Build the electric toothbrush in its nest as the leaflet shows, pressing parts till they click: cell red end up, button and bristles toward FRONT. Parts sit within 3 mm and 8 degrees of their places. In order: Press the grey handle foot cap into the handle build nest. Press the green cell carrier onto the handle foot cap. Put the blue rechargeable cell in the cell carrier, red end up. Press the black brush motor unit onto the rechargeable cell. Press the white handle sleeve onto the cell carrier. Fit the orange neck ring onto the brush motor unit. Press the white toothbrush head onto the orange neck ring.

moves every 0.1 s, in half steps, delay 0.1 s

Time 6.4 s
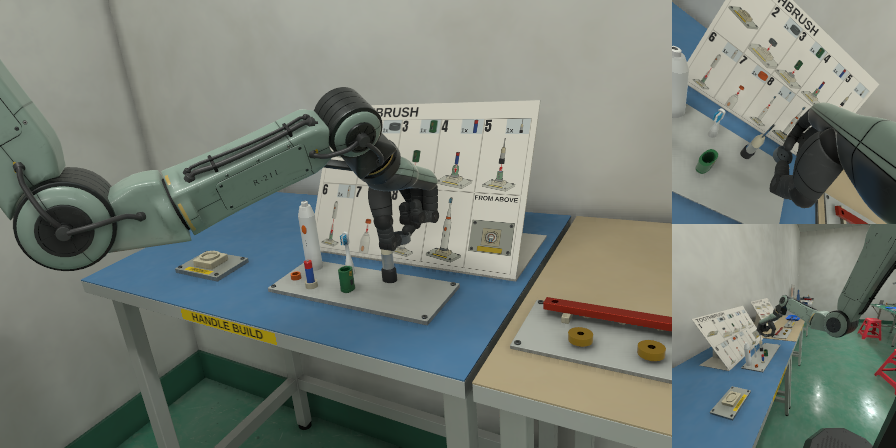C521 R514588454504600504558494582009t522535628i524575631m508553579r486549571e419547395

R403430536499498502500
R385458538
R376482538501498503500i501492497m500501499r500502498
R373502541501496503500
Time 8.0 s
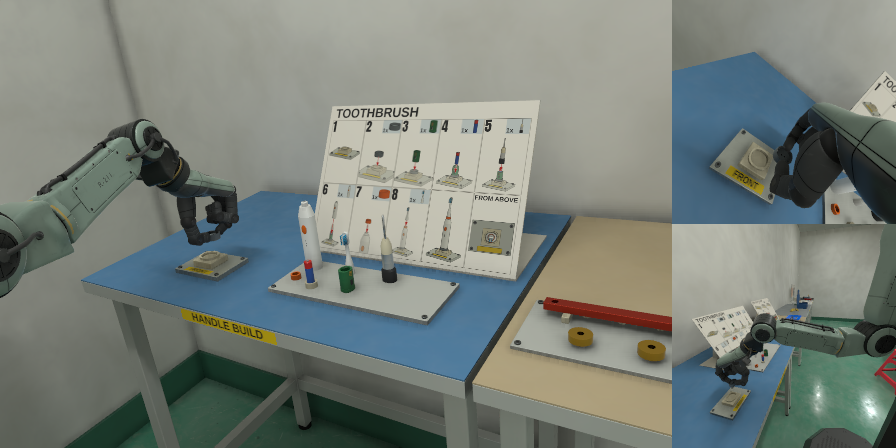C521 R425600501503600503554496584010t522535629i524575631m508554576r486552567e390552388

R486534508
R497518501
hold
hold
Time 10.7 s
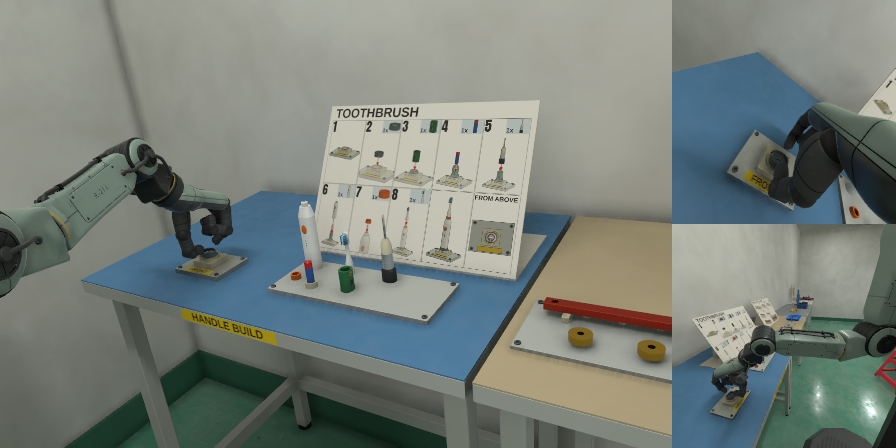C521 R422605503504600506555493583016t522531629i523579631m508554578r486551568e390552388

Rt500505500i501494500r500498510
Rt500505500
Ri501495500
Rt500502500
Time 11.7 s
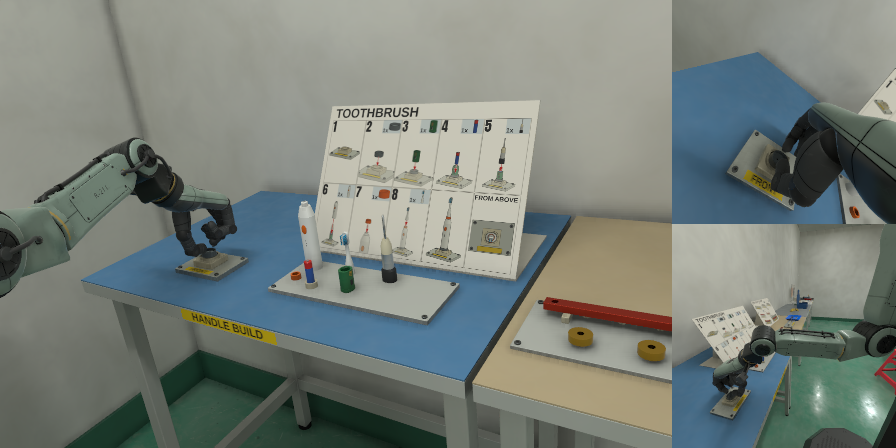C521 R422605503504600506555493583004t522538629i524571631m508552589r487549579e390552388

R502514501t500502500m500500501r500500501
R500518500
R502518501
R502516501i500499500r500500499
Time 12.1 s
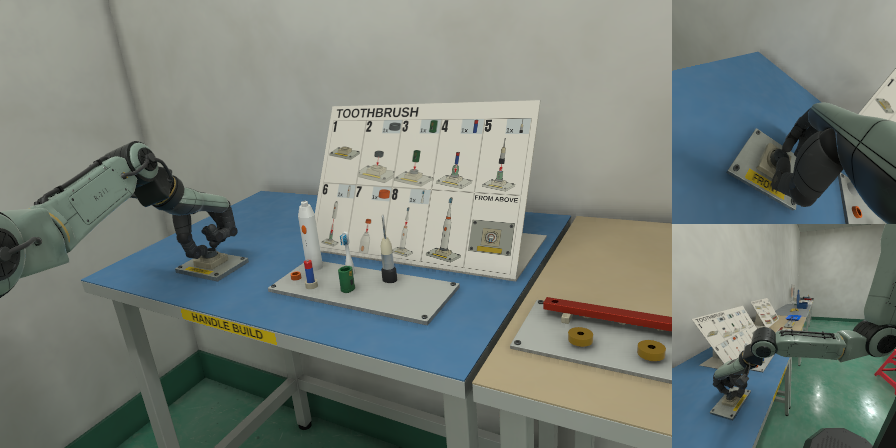C521 R422606503504600506555493583003t522540627i524572630m508552590r487549580e390552388

R502510501t501503500i500496499m500500497r500500497
R502506501t501506499i501494498m500499496r500500496
hold
R502504501t500500502i499504502m500500503r500500502
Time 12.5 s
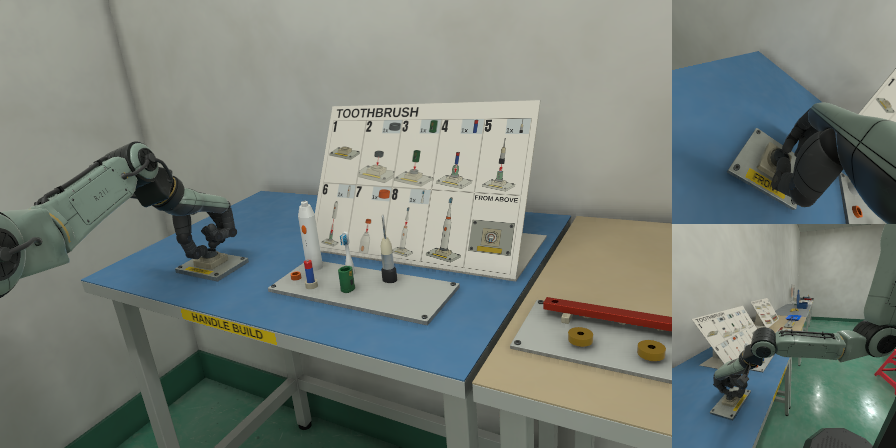C521 R422606503503600506555493583001t522540627i525568629m508552587r487549577e390552388

Rm500500503
Rt499495503i499505502
Rt499495503i499503501m500501501
Rt499495503i499503501
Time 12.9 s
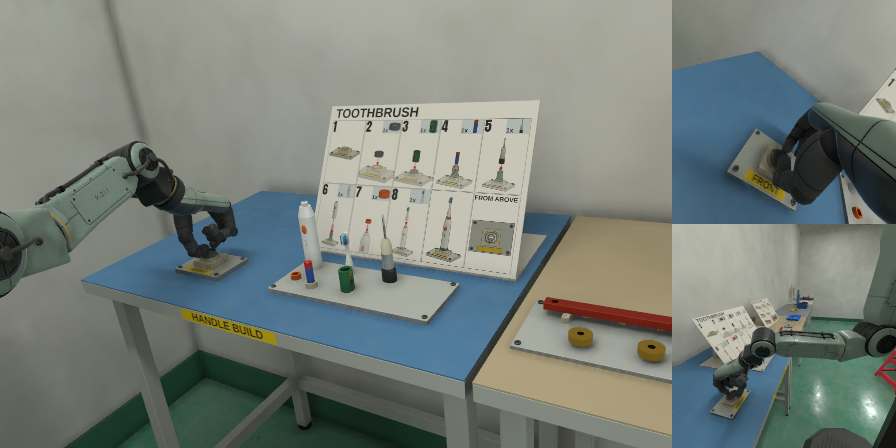C521 R422606504504600506555493583000t523543627i524570630m508552589r487549579e390552388

R500500500t499495503
Rt499494503i500500501
Ri500499500
hold
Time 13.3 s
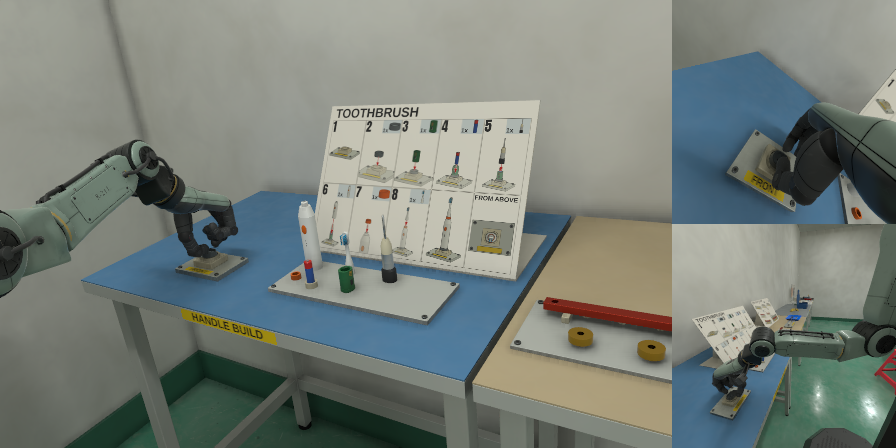C521 R422606504504600506556493583003t522540629i524573631m508553590r487549579e390552389

hold
R503488497500504500500t500494502i500502500
R511472489500510500500t500490501i499505499
R536460469500524500500t501491501i499509500
R559460446500538500500t501494500i499509500
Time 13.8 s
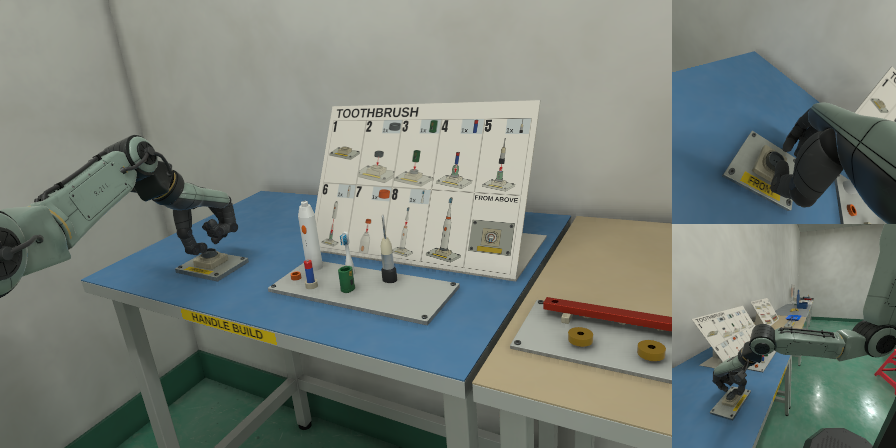C521 R423603503504600506558493581010t522534631i524574631m508553590r487549579e390552388

R569468432500548500500t500498498
R566480427498554499500
R563492430498558499500
R561496435498558499500
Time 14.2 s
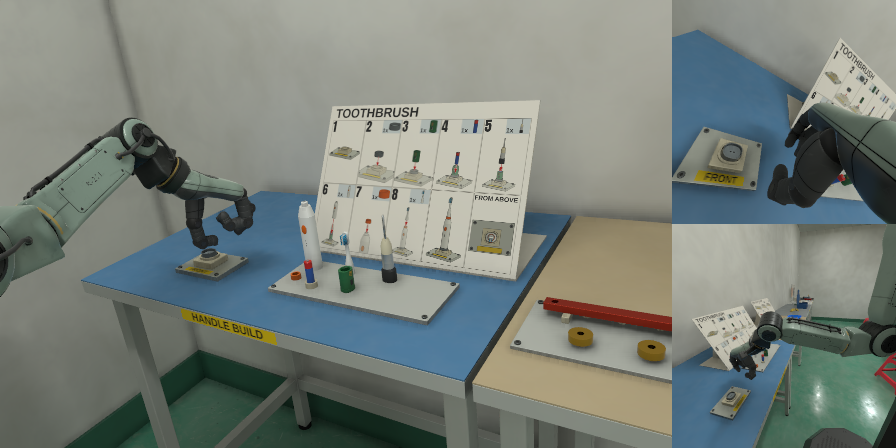C521 R437596489505600505582494557019t522529629i523583631m508553590r487549579e389552383

R563498441498558499500
R568498445498558499500
R572500452498558499500
R575502460497558501500
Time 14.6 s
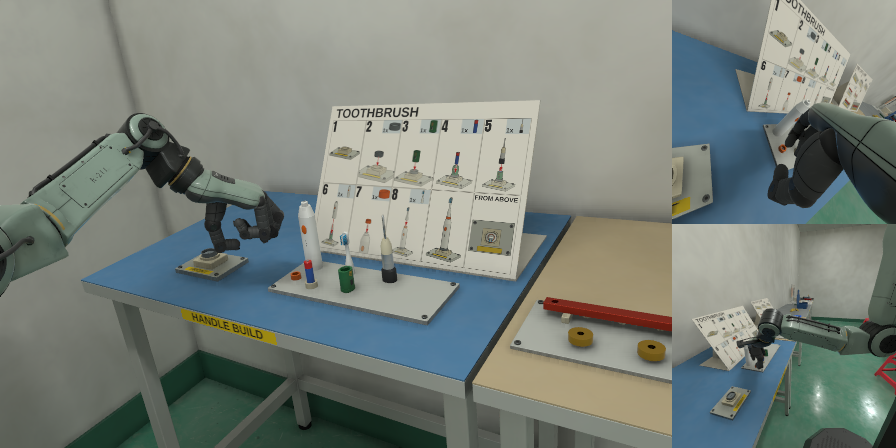C521 R451595475505600503598494517019t522529628i523583631m508553590r487549579e389552384

R582504465496558500500
R587504469496558499500
R593506469498558499500
R598508467498556499500
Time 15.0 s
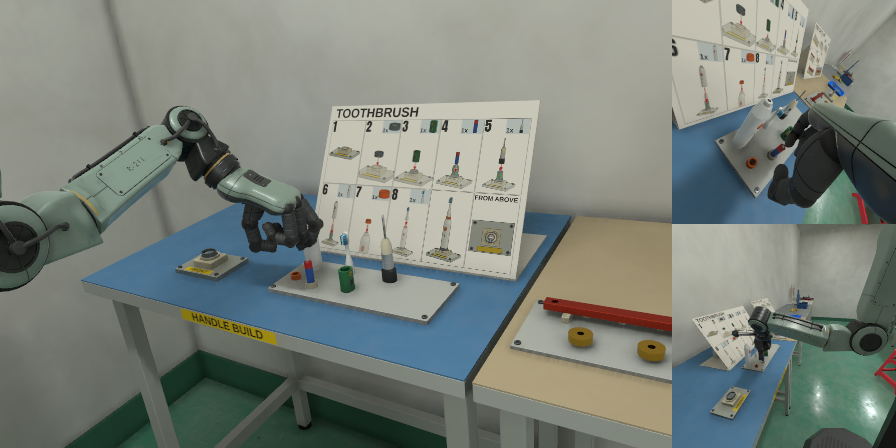C521 R468596467505600499596495473019t522529628i523583631m508553590r487549579e395551396

R591514464498546499500
R575520466498536499500
R548524475498524499500
R521522489501512498500
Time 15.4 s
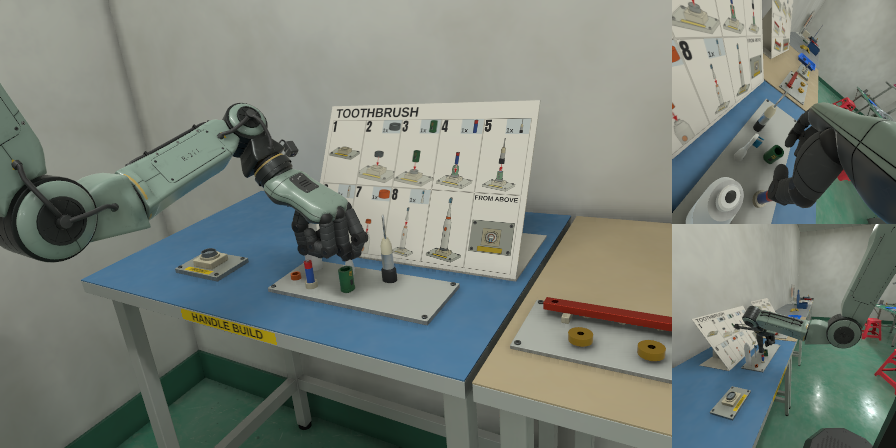C521 R485599460504600498583496444019t522529628i523583631m508553590r487549579e406548407

R506512496501504498500
R501504498
hold
hold
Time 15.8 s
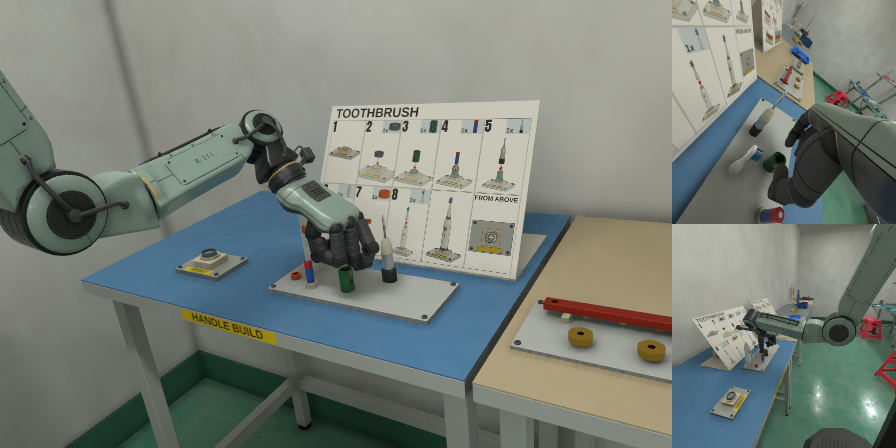C521 R490602458504600497578495438019t522529628i523583631m508553590r487549579e407548408

hold
R499512502t500503500i500496500
R499522504t500505500i500495500
R499524502i500495500
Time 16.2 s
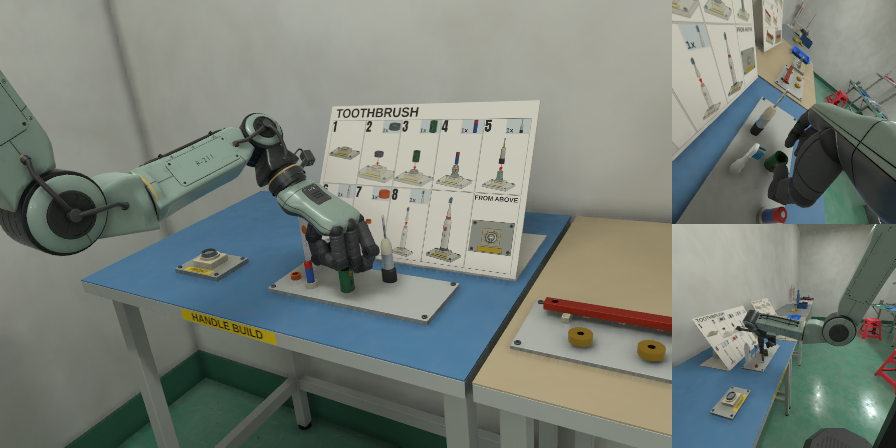C521 R490604458504600497578495438017t522531628i523581631m508553590r487549579e407548408

R502520501i501495500
R500512500i501495500
R500504500t500502500i501495500
Rt500503500i500495500
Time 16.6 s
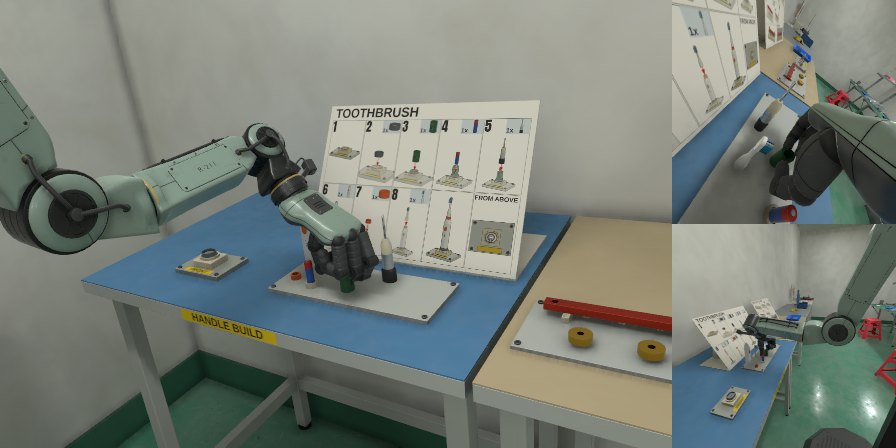C521 R490608458504600497578495438010t522535628i524575631m508553590r487549579e408547408

Rt500503500i500495500
Rt500501499i500497498m500500499
Rt501507496i502492495m500500496r500500497
R500498500t502514493i503487492
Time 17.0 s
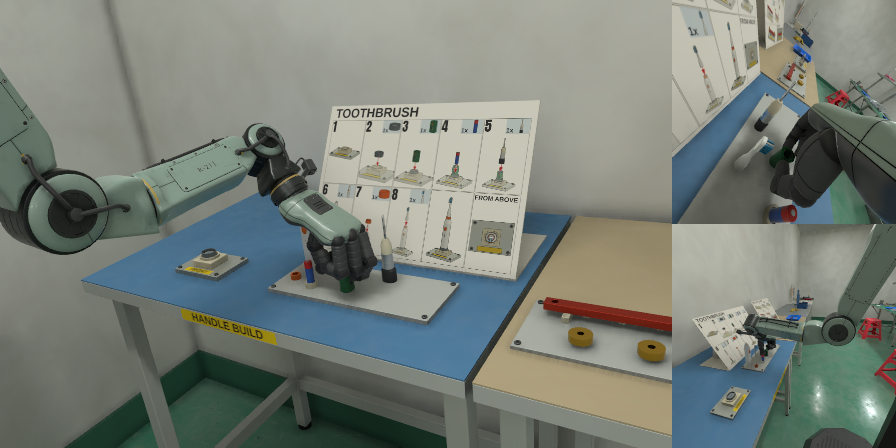C521 R490608458504600497578495438007t522535629i524572631m508553589r487549579e408547408

R498484499500496500500t502515494i503487493m500500496r500500496
R495468502500492500500t502515494i503485493m500500496r500500497
R482442513500480500500i502485493m500500496r500500497
R465422523500468500500m500500496r500500497
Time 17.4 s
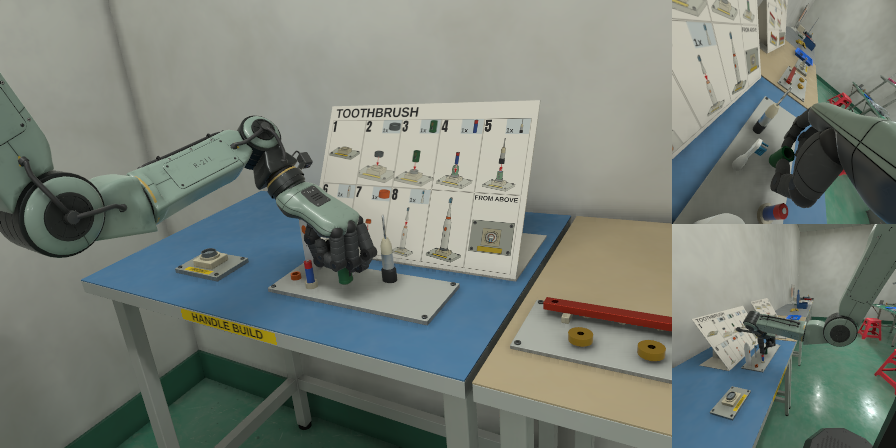C521 R489603459504600498581495441005t522537628i527571630m508553584r487549575e407548407

R443422536500458500500t502515493i500485492m500500496r500501497
R426436547500452500500
R421452551500448500500m500500497r500501497
R422464552500446500500
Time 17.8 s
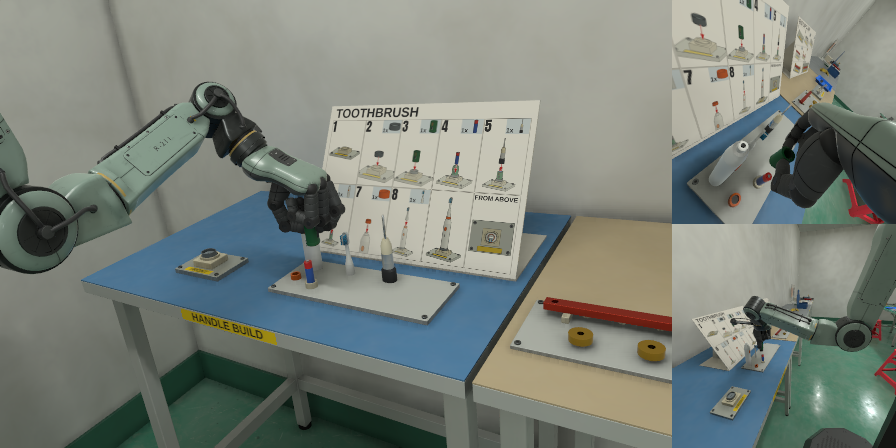C521 R476587467505600499596495471005t522537628i524571631m508553579r487550571e400550402

R422476552500446500500m500501497r500501497
R422482552499446502500
R423486550499446502500
R422490552502446501500
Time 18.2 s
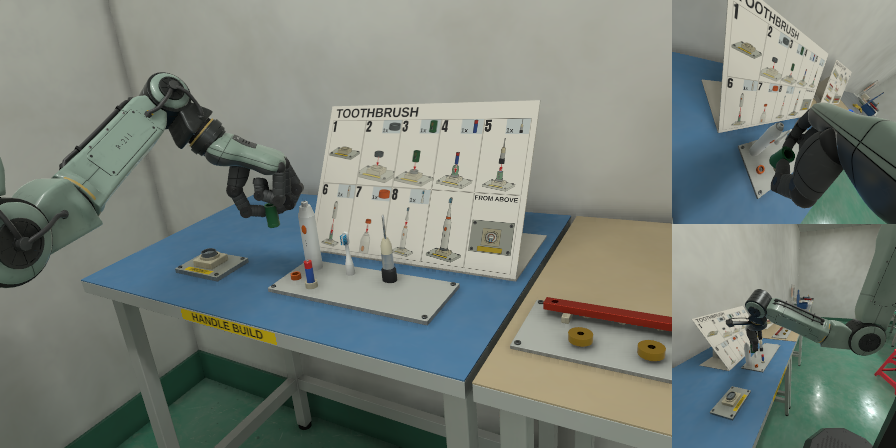C521 R461582477506600500600494506006t522537628i524571631m508554576r486551568e394551396

R422494552502446501500
R420498553501444503500
R417504556501444503500
R416516558501446503500
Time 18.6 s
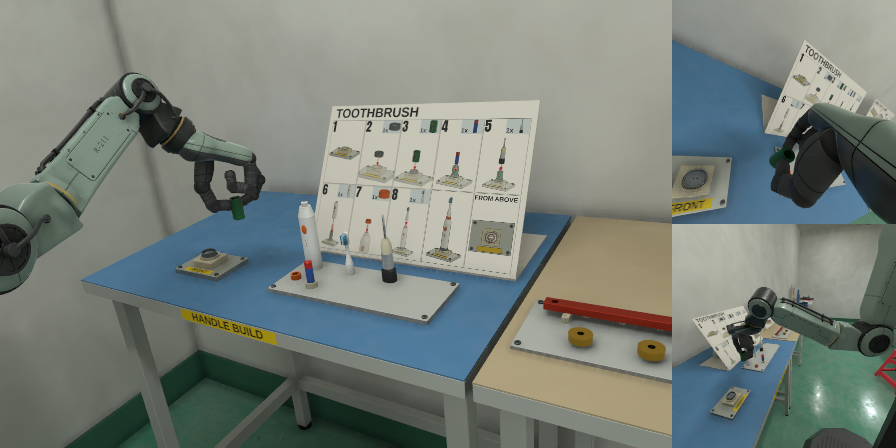C521 R442580490505600502586494550006t522537628i524571631m508554576r486551568e392551392

R417536556501448503500
R422552552501452503500
R443564536501462503500
R469566520504474501500
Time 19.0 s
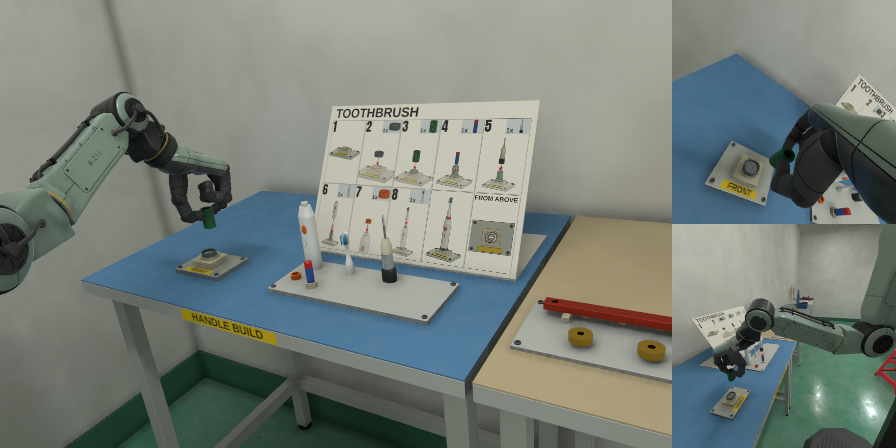C521 R425589502504600503562495578006t522537628i524571631m508554576r486551568e391552391

R486552508504484501500
R495532502501492503500
R500516500
hold
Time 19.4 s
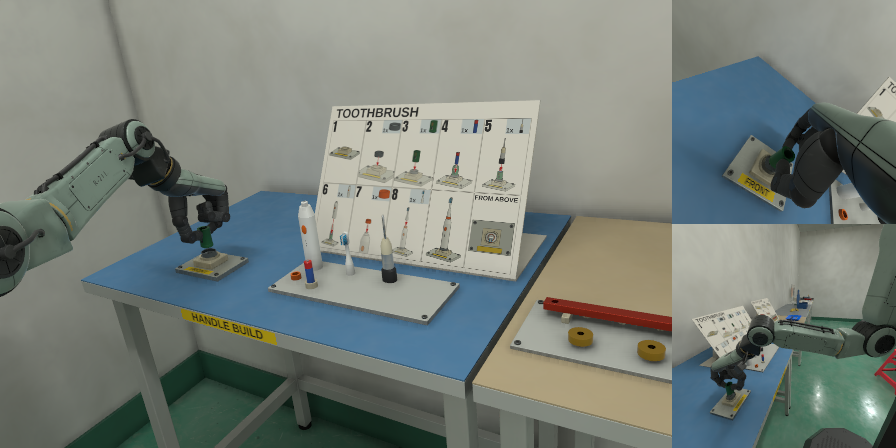C521 R422598503503600504554495584006t522537628i524571631m508554576r486551568e390552389

R500502500502500501500
hold
hold
R499504502500498500500
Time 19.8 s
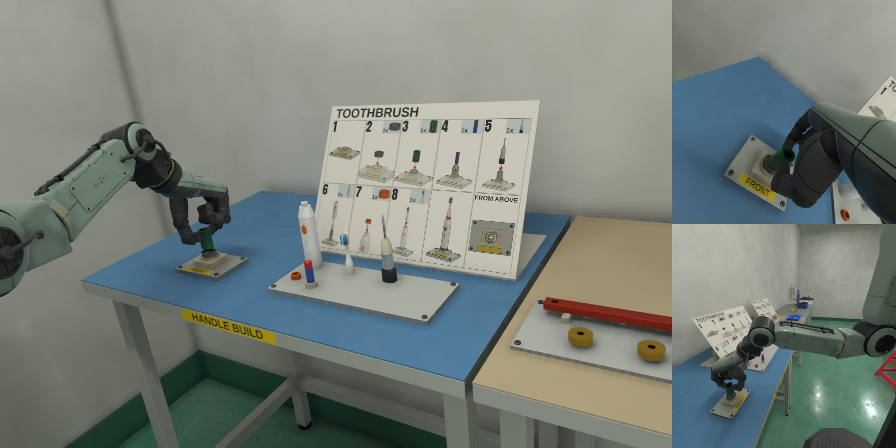C521 R422599503503600505554495584006t522537628i524571631m508554576r486551568e390552389

R499508502498496499500
R499506502
R500502500
R500506500
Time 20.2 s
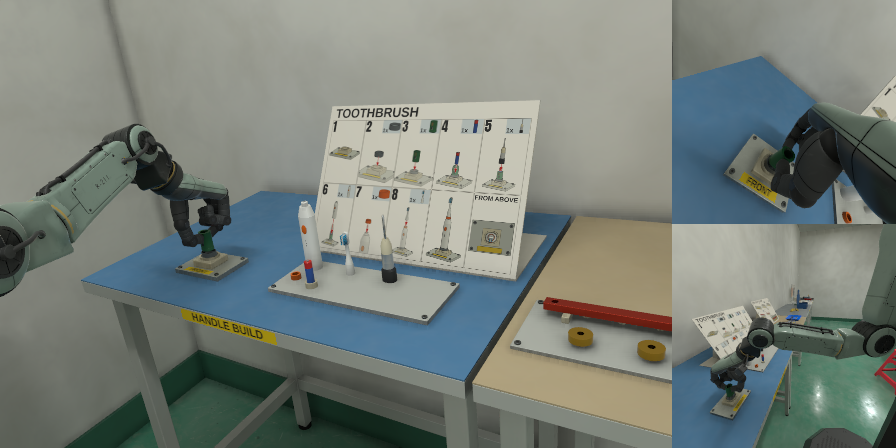C521 R422600504503600504552495585006t522537628i524571631m508554576r486551568e390552389

R500514500
R500518500
R500520500
R500524500
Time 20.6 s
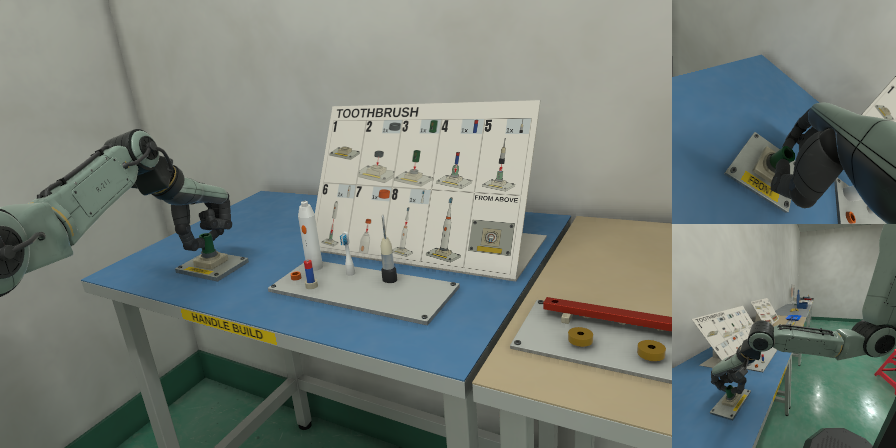C521 R422602504503600504552495585006t522537628i524571630m508554576r486551568e390552389

R500528500
hold
hold
R500512500
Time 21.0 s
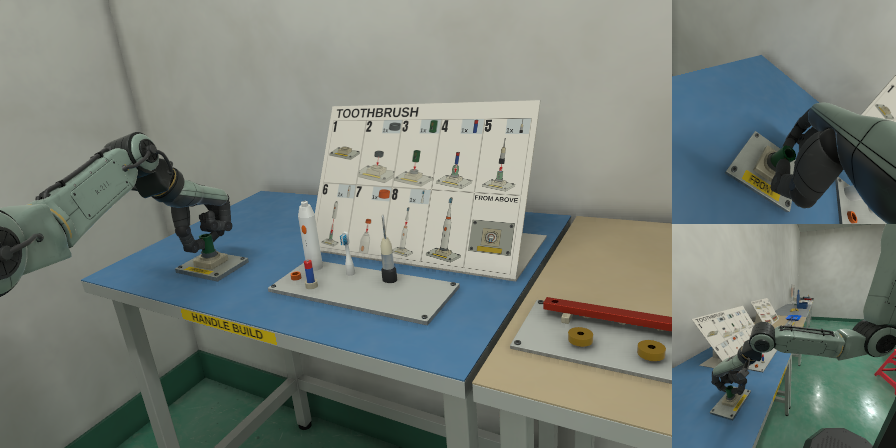C521 R422603503503600505552494585006t522537627i524572630m508554576r486551568e390551389

R500502500
R500500500
hold
hold
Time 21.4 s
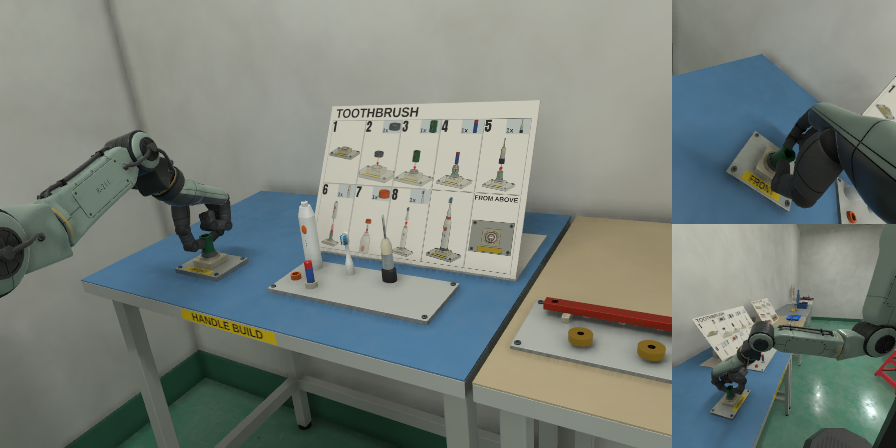C521 R422603504503600504552495585006t522537628i524571630m508554576r486551568e390552389

R500500500t501508497i501492496
R499496502t500499500i500499500
R500482500i500501500
R503462499t500499500
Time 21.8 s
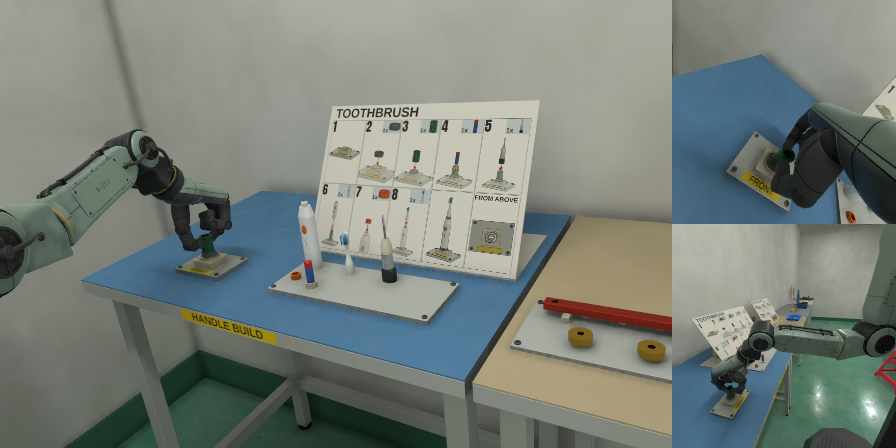C521 R422602503503600504552495585008t522536629i524572631m508554576r486551568e390552389

R517436489t500499499i500500499
R537420476i500501500m500500501r500500501
R565428454t500495500i499507500m500499506r500498506
R590444438497500501500t500494501i499509500m500498509r500499506
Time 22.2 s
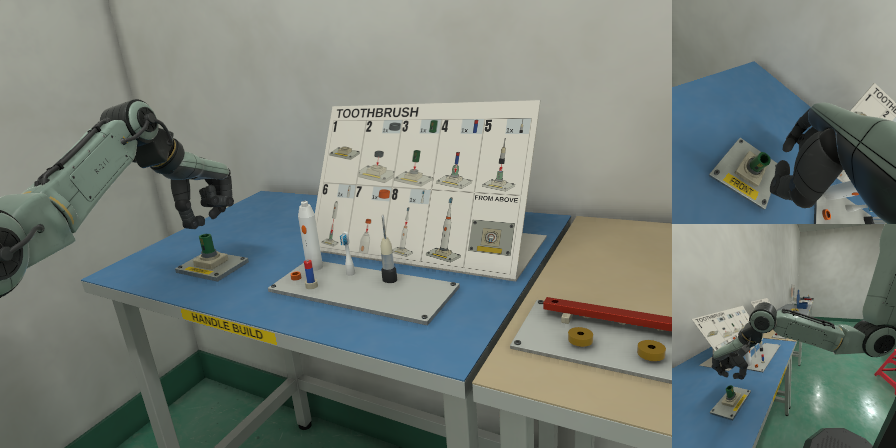C521 R427588500503600505552495585009t522535628i524574631m508554576r486551569e391552389

R600458429t500496501m500498509r500499507
R602466430496500500500m500500507r500499506
R602468430m500501505r500499505
R602470430497502501500
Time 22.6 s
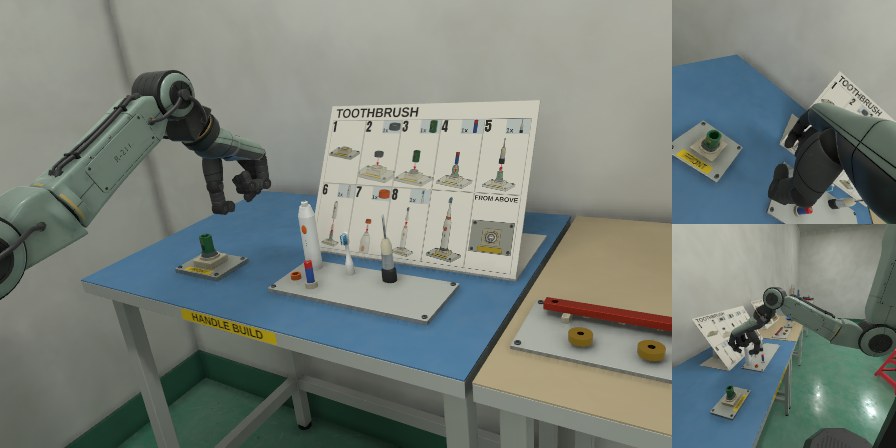C521 R449578485502600503552496585018t522530629i523582631m508552587r487548578e391552387

R597482432497502501500
R593498437496500500500
R575536449496500500500
R555578463
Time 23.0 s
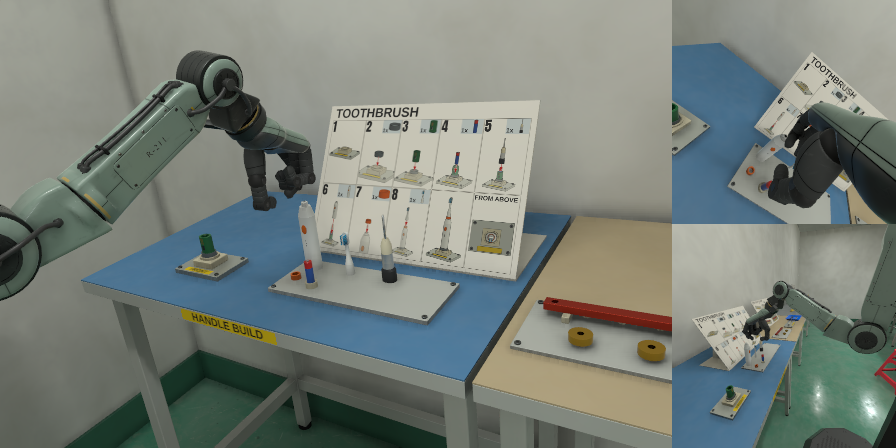C521 R469576471501600502552498585018t522530629i523582631m508553589r487548579e395551390

R532594478
R515590489498500499500
R504570495
R501546498
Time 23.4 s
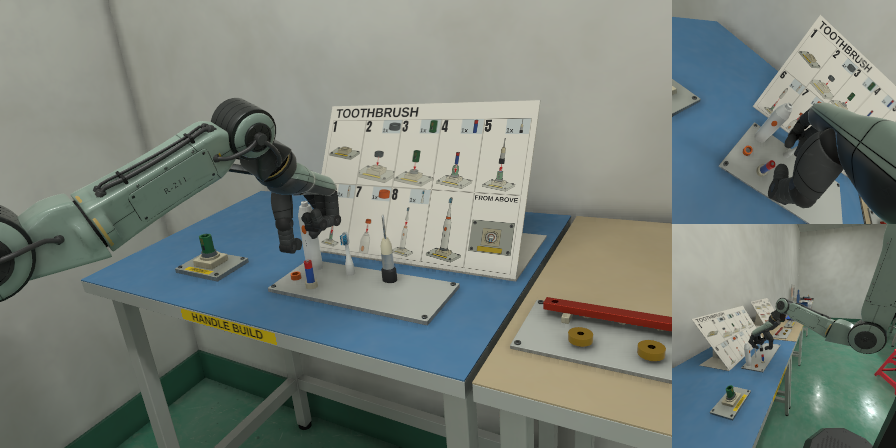C521 R475593466499600501552500585018t522530629i523582631m508553589r487548579e395551389

R500522500
hold
R498502499
hold
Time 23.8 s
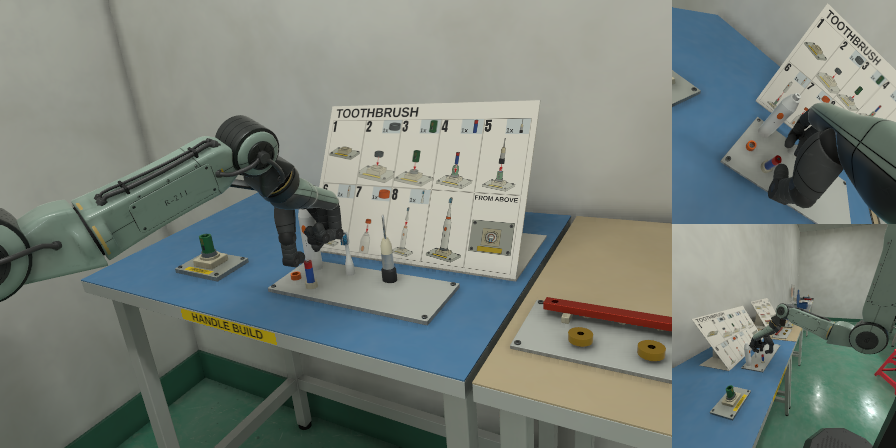C521 R475599466500600501552500585018t522530629i523582631m508553589r487548579e394552388

hold
R500512500t500501500i500499500
R500524500t500505500i500495500
R500526500
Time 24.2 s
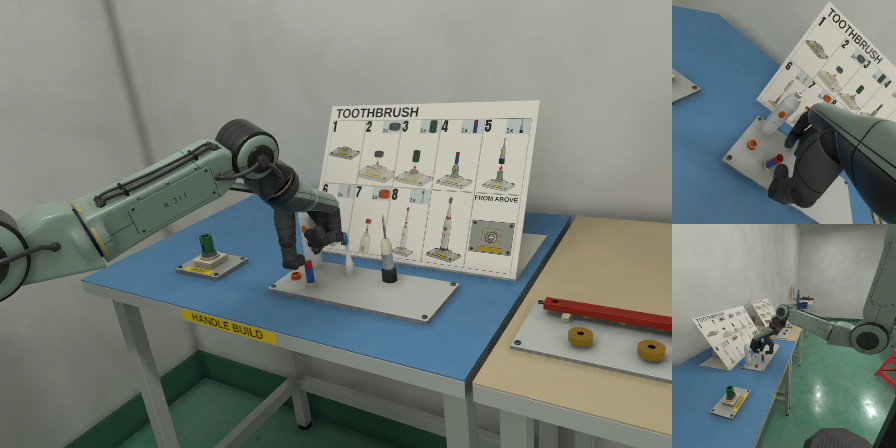C521 R475601466500600500552500585017t522530629i523581631m508553589r487548579e394552388

R500520500i501495500
R500512500i501495500
Rt500502500i500495500
Rt500502500i500495500
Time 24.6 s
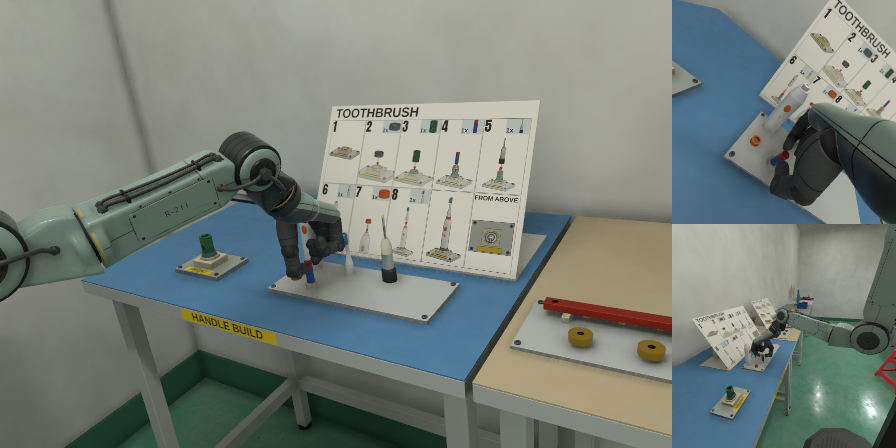C521 R475605466500600500552500585009t522535629i524575631m508553589r487548579e394552388

Rt500503500i500495500
Rt501503500i501495500
Rt500503500i500495500
Rt500500499i500499500
